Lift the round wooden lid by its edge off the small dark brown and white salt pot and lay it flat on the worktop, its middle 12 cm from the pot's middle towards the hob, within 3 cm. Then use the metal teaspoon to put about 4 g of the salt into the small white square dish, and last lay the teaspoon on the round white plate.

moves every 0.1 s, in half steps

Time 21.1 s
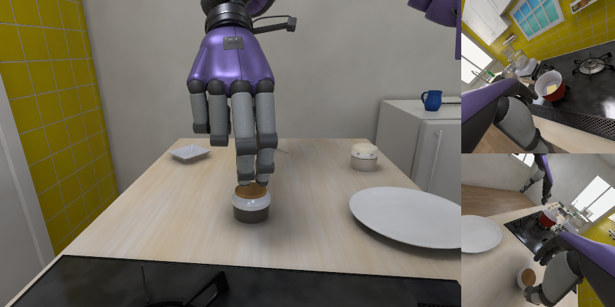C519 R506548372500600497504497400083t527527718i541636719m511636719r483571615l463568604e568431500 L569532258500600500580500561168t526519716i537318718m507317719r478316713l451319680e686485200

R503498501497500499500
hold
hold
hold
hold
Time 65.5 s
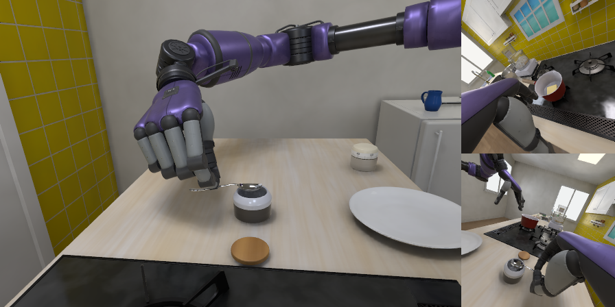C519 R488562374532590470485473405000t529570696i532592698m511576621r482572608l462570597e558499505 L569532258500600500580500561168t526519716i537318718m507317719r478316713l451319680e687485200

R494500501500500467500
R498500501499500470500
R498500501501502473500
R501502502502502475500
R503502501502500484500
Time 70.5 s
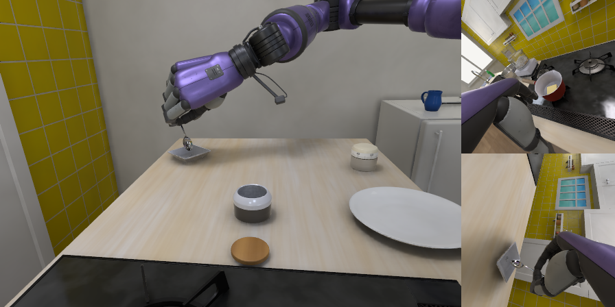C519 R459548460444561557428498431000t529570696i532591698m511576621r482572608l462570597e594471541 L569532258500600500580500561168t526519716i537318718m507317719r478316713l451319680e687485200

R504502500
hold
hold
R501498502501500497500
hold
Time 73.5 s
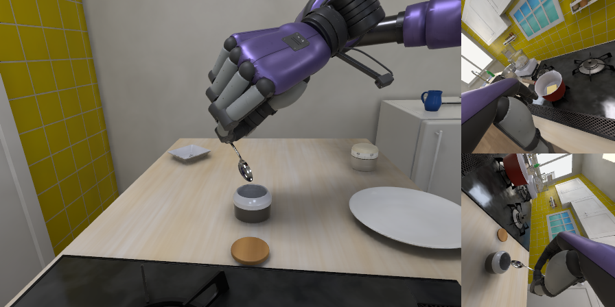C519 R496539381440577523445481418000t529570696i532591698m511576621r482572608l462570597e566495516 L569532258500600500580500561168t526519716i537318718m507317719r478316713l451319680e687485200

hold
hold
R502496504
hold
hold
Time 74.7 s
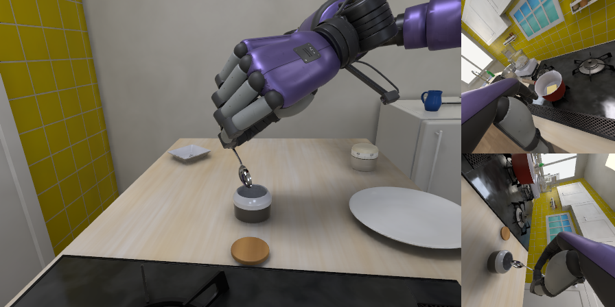C519 R497542379433569528447482417000t529570696i532591698m511576621r482572608l462570597e562501510 L569532258500600500580500561168t526519716i537318718m507317719r478316713l451319680e687485200

R512536482519502518500
R504548485511502510500
R500548491506500504500
R498532496502498499500
R495516504491498489500
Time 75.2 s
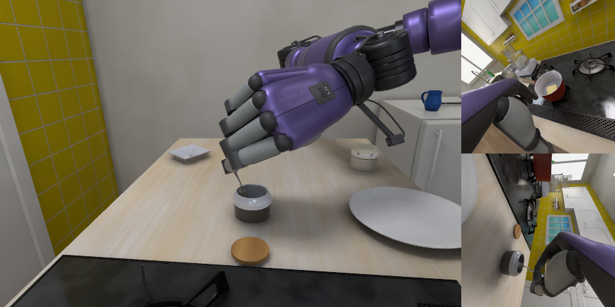C519 R497551376427559535448485416000t529570696i532592698m511576621r482572608l462570597e558511502 L569532258500600500580500561168t526519716i537318718m507317719r478316713l451319680e687485200

R490508511479498477500
R489506516472500471500
R493508514471500469500
R496512511472498471500
R498512510470498472500
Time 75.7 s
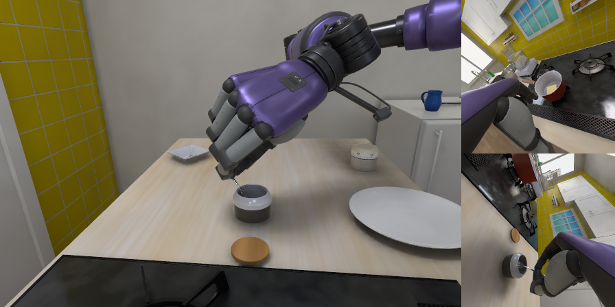C519 R496556377445581520444482419000t529570696i532592698m511576621r482572608l462570597e565501514 L569532258500600500580500561168t526519716i537318718m507317719r478316713l451319680e687485200

R500510509474500477500
R503508507479500483500
R504506505484500489500
R504504505487500491500
R499502507485500487500
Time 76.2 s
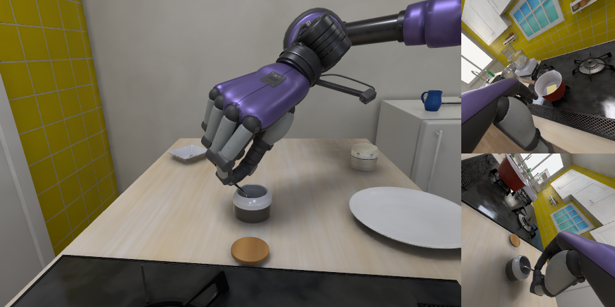C519 R497560378459591506440478423000t529570696i532592698m511576621r482572608l462570597e571494522 L569532258500600500580500561168t526519716i537318718m507317719r478316713l451319680e687485200

R492498512484500483500
R486496517479500479500
R483498521473500475500
R483500521471500474500
R486500522472502473500
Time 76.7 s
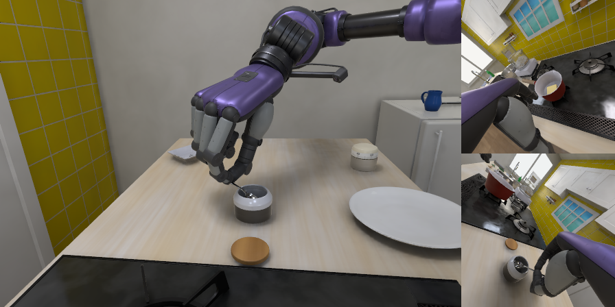C519 R495561380479597487436477426000t529570696i532592698m511576621r482572608l462570597e578485530 L569532258500600500580500561168t526519716i537318718m507317719r478316713l451319680e687485200

R487502521473502475500
R487502521473502475500
R488504518473502475500
R490502518476502476500
R493502514477502478500
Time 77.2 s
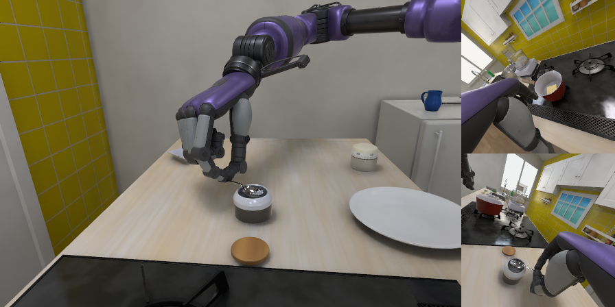C519 R493562383503594465430477432000t529570696i532592698m511576621r482572608l462570597e583481533 L569532258500600500580500561168t526519716i537318718m507317719r478316713l451319680e687485200

R494500511479502477500
R496500511479502477500
R495500509479502477500
R498500505479502479500
R502502504482502480500
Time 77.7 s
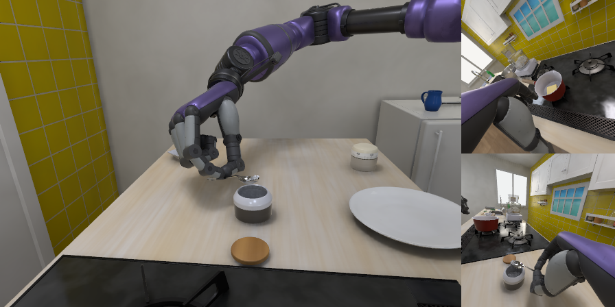C519 R493561383522582447425479437000t529570696i532592698m511576621r482572608l462570597e582482533 L569532258500600500580500561168t526519716i537318718m507317719r478316713l451319680e687485200

R502500504486502484500
hold
R503498503
hold
hold
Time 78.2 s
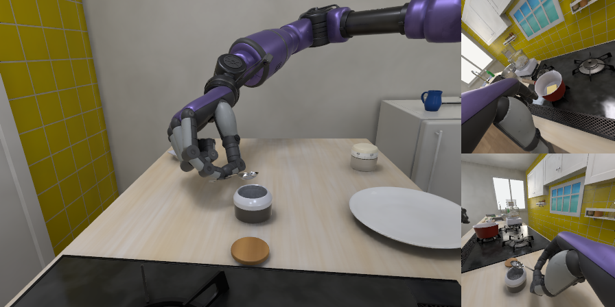C519 R493561383527577442423481439000t529570696i532592698m511576621r482572608l462570597e581483532 L569532258500600500580500561168t526519716i537318718m507317719r478316713l451319680e687485200

hold
hold
R494496516501498502500
R484496533502496504500
R470492555502494504500
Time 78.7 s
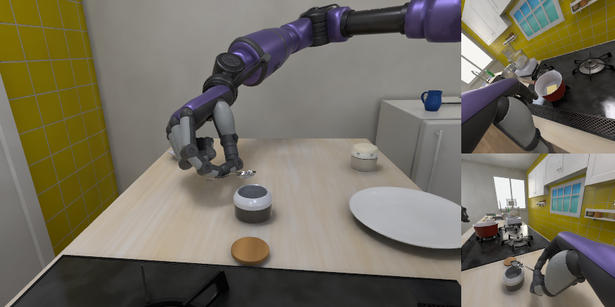C519 R491561386527578443424480438000t529570696i532592698m511576621r482572608l462570597e582482533 L569532258500600500580500561168t526519716i537318718m507317719r478316713l451319680e687485200

R460492573502494505500
R455492580504494505500
R456492579504492505500
R456492579504492505500
R456494579505494506500
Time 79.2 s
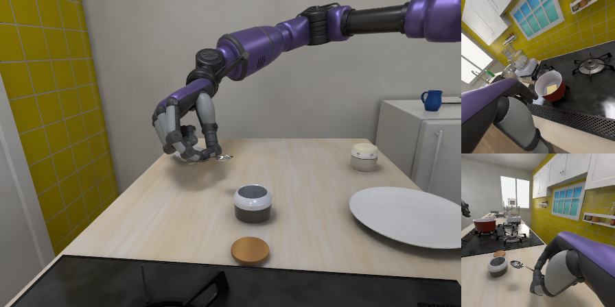C519 R479559406526581447430478432000t529570696i532592698m511576621r482572608l462570597e582482533 L569532258500600500580500561168t526519716i537318718m507317719r478316713l451319680e687485200

R456494579505494506500
R458494578507492506500
R456494579507492506500
R458494578506494504500t501504498i500495498m500500499r500501499l501500499
R458494578506494504500
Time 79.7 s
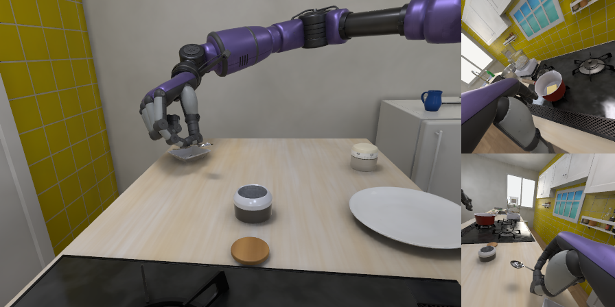C519 R466557428525584452436477427000t529570696i532591698m511576621r482572607l462570597e579485531 L569532258500600500580500561168t526519716i537318718m507317719r478316713l451319680e687485200

R458494578507492506500t501505498m500500498r500501498l501500498
R457494576507492506500e452546451
R459496575507494506500t501504498
R456492579508492507500t501505498i501495497
R457494581508492507500t501504498
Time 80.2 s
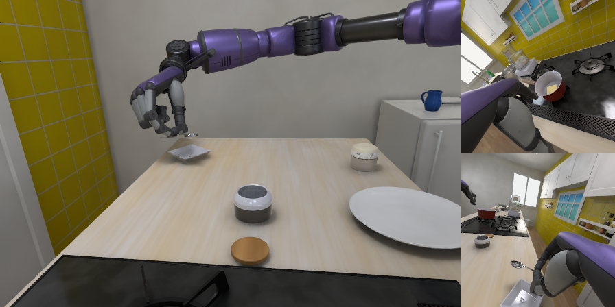C519 R454555449522587457442476422000t528570696i532591699m511576619r483572606l463570596e572492523 L569532258500600500580500561168t526519716i537318718m507317719r478316713l451319680e687485200

R463498569511494510500i501496498m500500501r500500501l501500501
R470498560515496515500
R479494542522498521500m500500502r500500502l501500502
R491494524525500526500t501505498m500500501r500500501l501500501
R501494508527500530500i500495497m500500499r500500499l501500500
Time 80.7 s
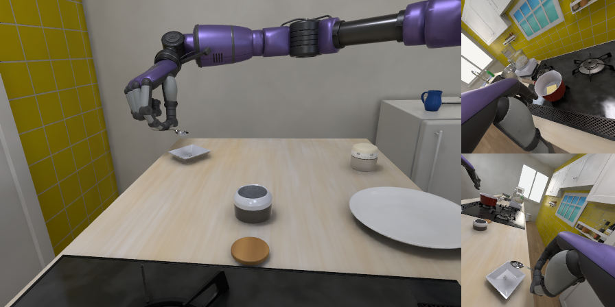C519 R445555463510595470449479417000t529570696i532591699m511576621r483572607l463570597e570492522 L569532258500600500580500561168t526519716i537318718m507317719r478316713l451319680e687485200

R508496499526500532500i501494497l500500498
R514496492524502533500m500501498r500500498
R517498488521502532500i501496498m499500500r500500499
R518496487520502530500m500500501r500500501l501500501
R520496487520504530500
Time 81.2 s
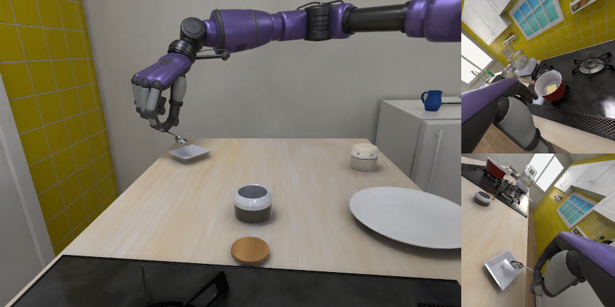C519 R445555463483598494452486413000t529570696i532591699m511577619r483572606l462570596e586478535 L569532258501600500580500561168t526519716i537318718m507317719r478316713l451319680e686485200

R523492488521506528500m500500502l501500502e528478518
R526486489520508526500r499500501e518484512
R524484489520510524500
R521486488520508524500
R521490488518506520500e496484495
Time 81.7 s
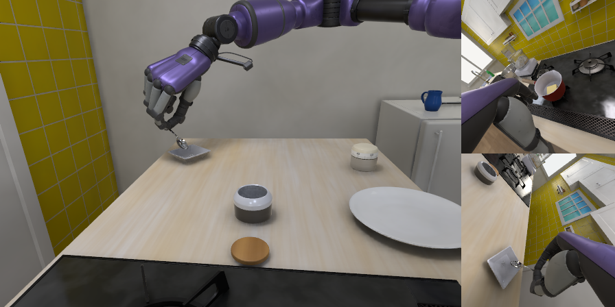C519 R449553462461590518446493416000t529570696i532591699m511576621r482572608l462570598e597466542 L569532258500600500580500561168t526519716i537318718m507317719r478316713l451319680e686485200

R521492488517506519500
R520492487517508519500
R520494487517508519500
R520494487519508518500
R522496486522508519500
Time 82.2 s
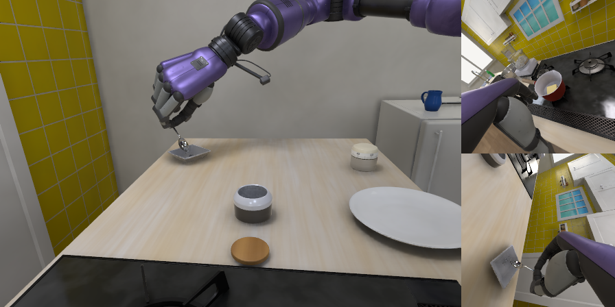C519 R453550460448577536440496420000t529570696i532591699m511576621r482572608l462570598e599462542 L569532258500600500580500561168t526519716i537318718m507317719r478316713l451319680e687485200

R523496483523510522500e456538480
R521498484523510522500
R519500485522510519500
R513502490516508512500
R507502497t501504499
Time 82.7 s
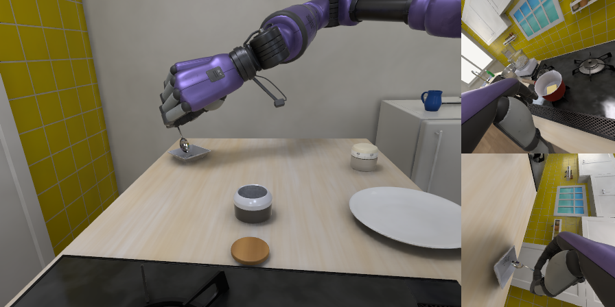C519 R457548456439559553433497426000t529570696i532591699m511576621r482572608l462570598e594467540 L569532258500600500580500561168t526519716i537318718m507317719r478316713l451319680e687485200

hold
hold
Rt501504498
hold
R502494504
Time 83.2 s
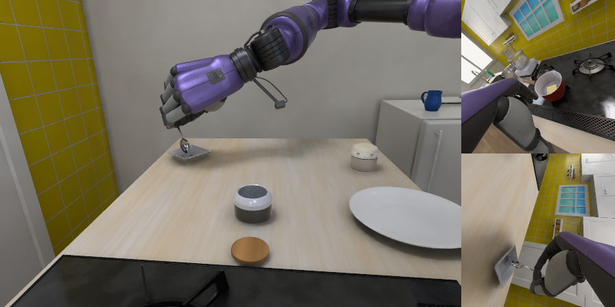C519 R457549456439558554433499426000t529570696i532591699m511576621r482572608l462570598e593468540 L569532258500600500580500561168t526519716i537318718m507317719r478316713l451319680e687485200

R501480506498500496500
R497462508496498491500
R496440506492498486500
R504430494489496485500
R520448462488492488500
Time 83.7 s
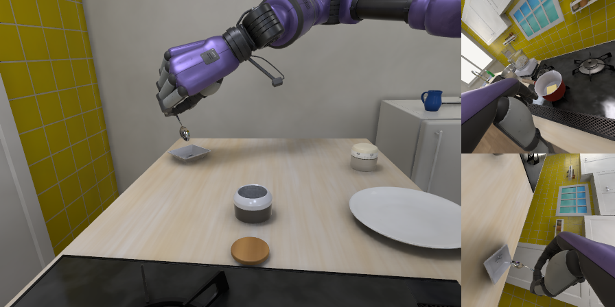C519 R457538456444566550434502425000t529570696i532591699m511576621r482572608l462570598e596465541 L569532258500600500580500561168t526519716i537318718m507317719r478316713l451319680e687485200

R536476429489486494500
R546498411489484500500
R549504408489484500500
R549504408491484500500
R547502409491484500500
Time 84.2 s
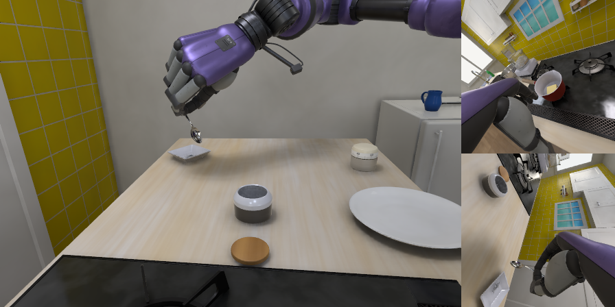C519 R468536433440572535446496416000t529570696i532591699m511576621r482572608l462570598e594466540 L569532258500600500580500561168t526519716i537318718m507317719r478316713l451319680e687485200

R547504409488482499500
R547504409488482499500
R549504408488482497500
R548504406488482497500
R548504406488482499500
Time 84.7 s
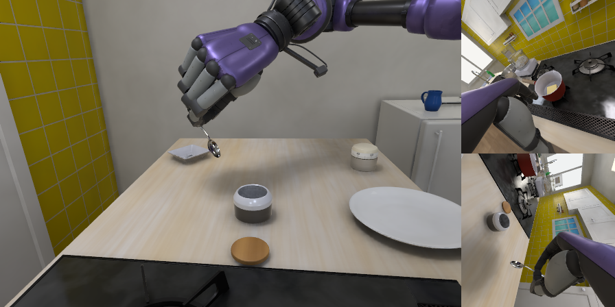C519 R480537406437575519459489409000t529570696i532591699m511576621r482572608l462570598e588473537 L569532258500600500580500561168t526519716i537318718m507317719r478316713l451319680e687485200

R547504409488482499500
R547504409488482499500
R543502410488482499500
R539502426490484498500
R530502445491488500500
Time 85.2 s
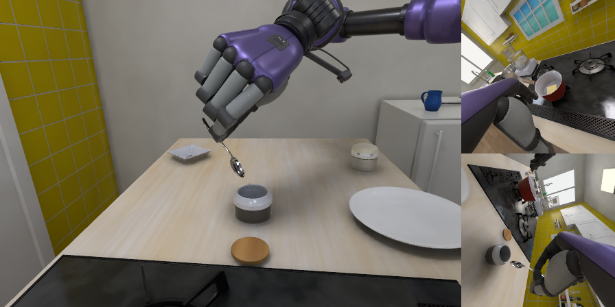C519 R492539381436577504473482405000t529570696i532591699m511576621r482572608l462570598e579484530 L569532258500600500580500561168t526519716i537318718m507317719r478316713l451319680e687485200

R516500473
R506498493
R500498504497498499500
hold
hold
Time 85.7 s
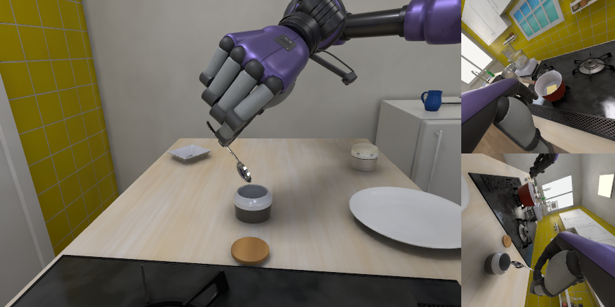C519 R493539377436577500476480405000t529570696i532591699m511576621r482572608l462570598e578485529 L569532258500600500580500561168t526519716i537318718m507317719r478316713l451319680e687485200

R511508500502494514500
R523516496504490529500
R530522498504488533500
R528522498506488532500
R516538502507492521500
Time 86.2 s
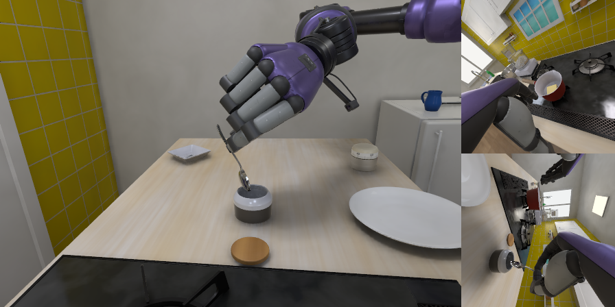C519 R497542375421561496488478403000t529570696i532591699m511576621r482572608l462570598e581482532 L569532258500600500580500561168t526519716i537318718m507317719r478316713l451319680e687485200

R503552503505496511500
R497546503
R500532504501500497500
R494514507495500485500
R489510509491500469500
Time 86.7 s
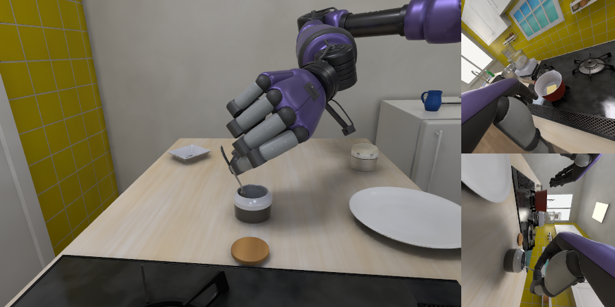C519 R497552375420560495490479403000t529570696i532591699m511576621r482572608l462570598e580485531 L569532258500600500580500561168t526519716i537318718m507317719r478316713l451319680e687485200

R487508510485500463500
R490508507484500464500
R494510507484500464500
R496512506484500465500
R495512504484500470500
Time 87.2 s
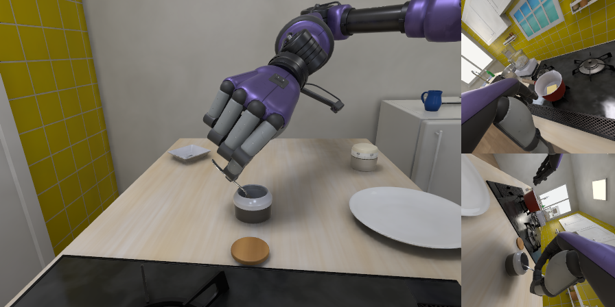C519 R496557376445582486482472406000t529570696i532591699m511576621r482572608l462570598e582480533 L569532258500600500580500561168t526519716i537318718m507317719r478316713l451319680e687485200

R497512503486502473500
R501508502489502481500
R503506501492502486500
R497500503493502485500
R489498509491502480500
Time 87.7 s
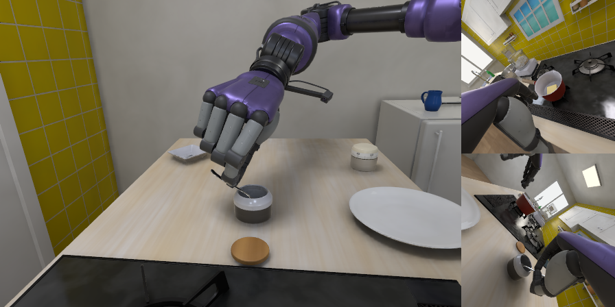C519 R496560376462590478475467409000t529570696i532591699m511576621r482572608l462570598e582480532 L569532258500600500580500561168t526519716i537318718m507317719r478316713l451319680e687485200

R484498509489500476500
R483500510489500474500
R483500510489502474500
R483502510488502473500
R485504511486502469500
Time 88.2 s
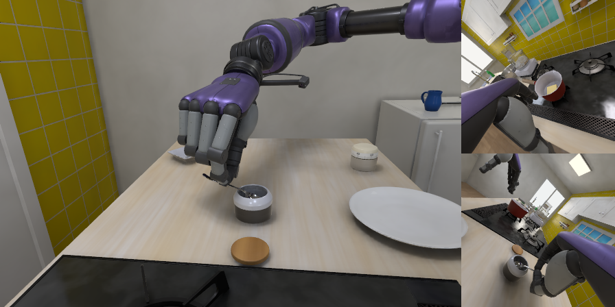C519 R493561377485594469466465412000t529570696i532591699m511576621r482572608l462570598e580483531 L569532258500600500580500561168t526519716i537318718m507317719r478316713l451319680e687485200

R485504511485500467500
R483504512485500467500
R486504508485502467500e464558464
R488506508487502466500e462554460
R492504506485502467500e464558459
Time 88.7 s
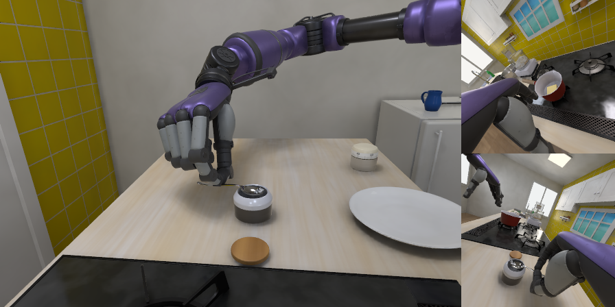C519 R490562378515588456456466417000t529570696i532591699m511576621r482572608l462570598e575491526 L569532258500600500580500561168t526519716i537318718m507317719r478316713l451319680e687485200

R494502507488502468500e467558460
R499504507489502470500e466556458
R497498503490502472500
R499500503491502475500
R503502503494500481500
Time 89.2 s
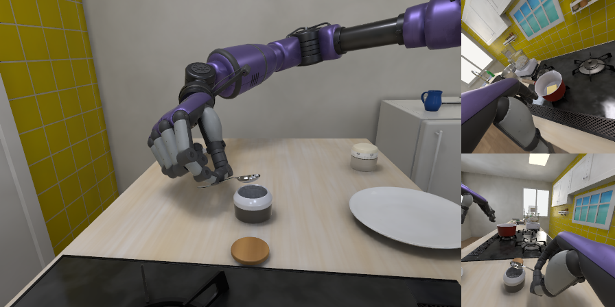C519 R490561378538575446446470421000t529570696i532591699m511576621r482572608l462570598e571500521 L569532258500600500580500561168t526519716i537318718m507317719r478316713l451319680e687485200

R503502503496500491500
hold
hold
R505498502503500501500
hold
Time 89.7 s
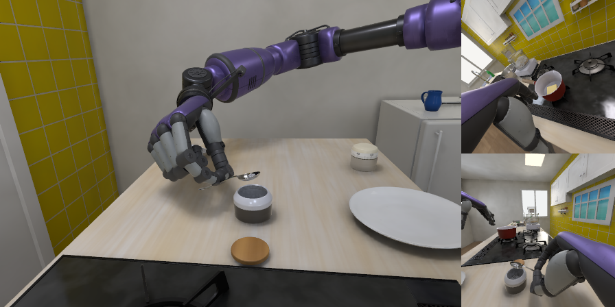C519 R490562378541572445445471422000t529570696i532591699m511576621r482572608l462570598e570501520 L569532258500600500580500561168t526519716i537318718m507317719r478316713l451319680e687485200

hold
hold
hold
hold
R494496516
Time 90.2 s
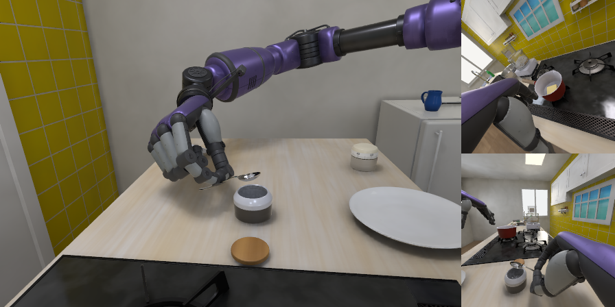C519 R490562378541573445445472421000t529570696i532591699m511576621r482572608l462570598e570501520 L569532258500600500580500561168t526519716i537318718m507317719r478316713l451319680e687485200

R484494533501500502500
R470492560502500504500
R463494578502500505500
R457494590503500507500
R457494590505498506500
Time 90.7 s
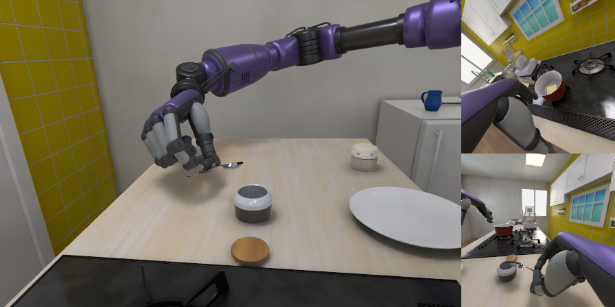C519 R481561394537575446446470421000t529570696i532591699m511576621r482572608l462570598e572498522 L569532258500600500580500561168t526519716i537318718m507317719r478316713l451319680e687485200

R456492588505498506500
R458492587505498506500
R458492587505498506500e475522469
R459494589504498505500t501505498i500495497m500500499r500500499l501500499
R458492587504498505500t501506498i501494497m500500498r500500498l501500498
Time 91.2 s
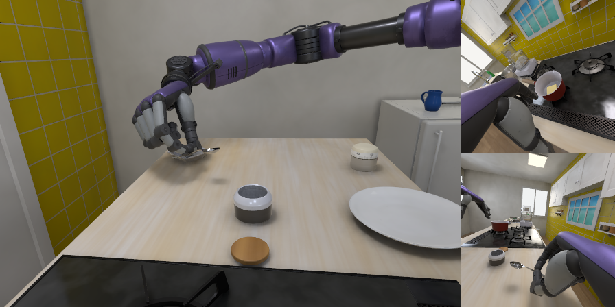C519 R468558417533579448449469420000t529570696i532591699m511576621r482572608l462570598e571498522 L569532258500600500580500561168t526519716i537318718m507317719r478316713l451319680e687485200

R458494587507498506500t501505498i501495497
R460494586508500507500t501504499i501496498l501500500
R460494586507500506500m500500501r500500501
R460494586507498506500t501505498i500495497
R460496586507498506500i501494497m500500499r500501500l501500499
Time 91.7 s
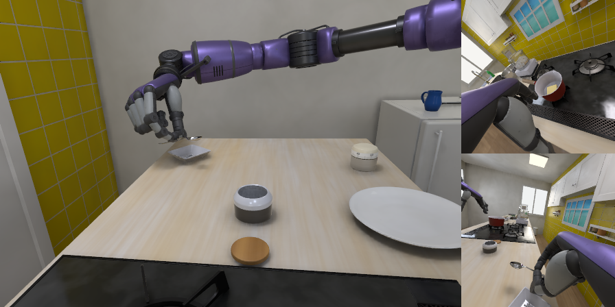C519 R455557440528583451451469419000t529570696i532591699m512576620r483572607l463570597e566502516 L569532258500600500580500561168t526519716i537318718m507317719r478316713l451319680e687485200

R464496580508498507500i501495497r500501499
R470496575510498507500t501504499i501495498m499500500l501500500
R477496565518500510500t501504498
R480500557525504513500t501505498i501494497
R487500545533506516500t501506498m500501500
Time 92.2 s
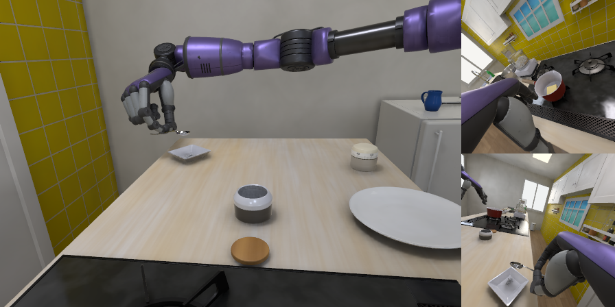C519 R445557460521589460452473416000t529570696i532591699m511576619r483572606l463570596e559501507 L569532258500600500580500561168t526519716i537318718m507317719r478316713l451319680e687485200

R493498529536508517500i501493496m500501499r500500499l500501499
R502500514537508519500t501507497m500501498r500500498l500501498
R507500506536508521500m500500498r499501497
R510500502532508523500m500500498
R511500500530510522500t501504499i501496498m500500499r499500500
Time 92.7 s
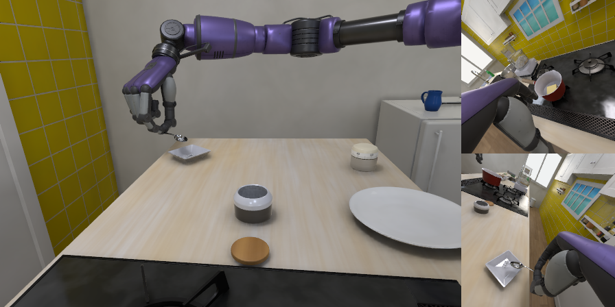C519 R443558466505600492449496414000t528570696i532591699m511577617r482573604l462571594e571491523 L569532258500600500580500561168t526519716i537318718m507317719r478316713l451319680e686485200

R513496501528512523500m500500502r500499502l501499502
R517490499525512526500m500499503r500499503
R522482499521514528500t501504498m500499503l501499502
R527480497519514529500m500500502r500500502
R528482494519514529500m500500502l501500501
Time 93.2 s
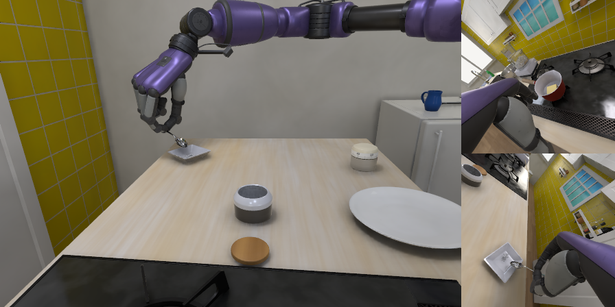C519 R446556468484597519437505423000t529570696i532592699m511576620r482572607l462570597e586476535 L569532258501600500580500561168t526519716i537318718m507317719r478316713l451319680e686485200

R527484492519512529500
R526484490520512526500
R528488490522514525500
R527490488522514525500
R527492488522512525500
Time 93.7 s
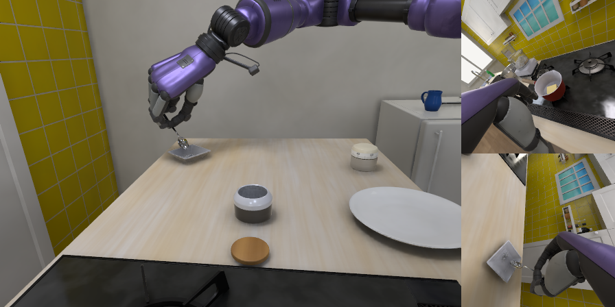C519 R451552466465584541425502434000t529570696i532592699m511576621r482572608l462570597e594467540 L569532258500600500580500561168t526519716i537318718m507317719r478316713l451319680e686485200

R523492488521512521500
R521494488519512518500
R513498494514508511500
R506500499
hold
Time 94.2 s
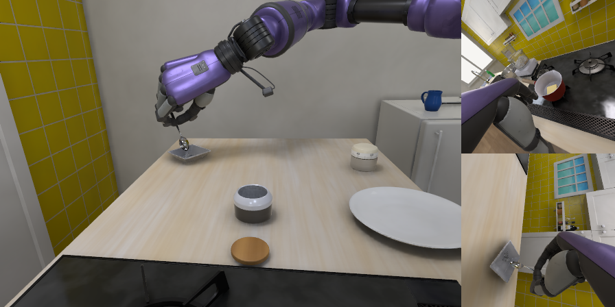C519 R455550465457572555419497441000t529570696i532592699m511576621r482572608l462570597e592469539 L569532258500600500580500561168t526519716i537318718m507317719r478316713l451319680e687485200

hold
R501498502
hold
hold
hold
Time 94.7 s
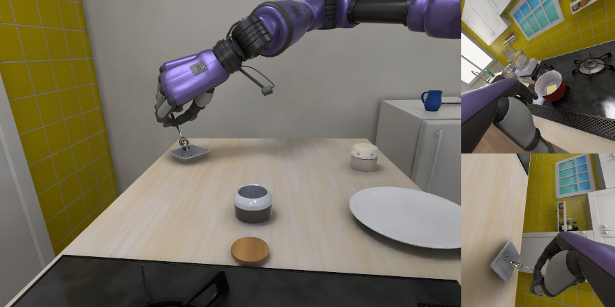C519 R455550465458572555420499441000t529570696i532592699m511576621r482572608l462570597e591469539 L569532258500600500580500561168t526519716i537318718m507317719r478316713l451319680e687485200

hold
hold
hold
hold
hold
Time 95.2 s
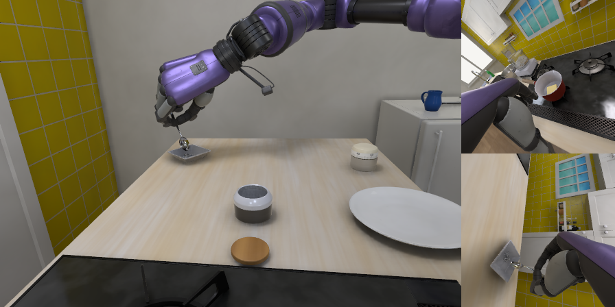C519 R455550465458572555420499441000t529570696i532592699m511576621r482572608l462570597e591469539 L569532258500600500580500561168t526519716i537318718m507317719r478316713l451319680e687485200

R505480498
R507462492503500501500
R512440484503498503500
R518434472502496504500
R527446453499490503500e475534487
